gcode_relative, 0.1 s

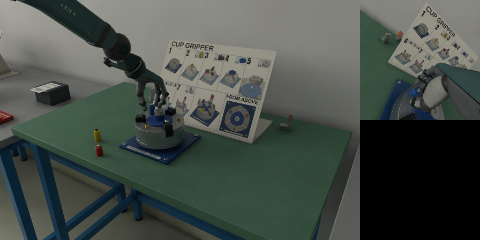R 611 281 111, -3 1 -100, 91 41 -2, 34, tips 15 22 124, 26 71 126, 5 71 125. Base. Camera 483 -649 505, 21 88 -43, 97 -24 -3

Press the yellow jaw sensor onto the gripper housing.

G91 G1 X0.4 Y0.4 Z1.6 A0.0 B0.0 C0.0 S34.7
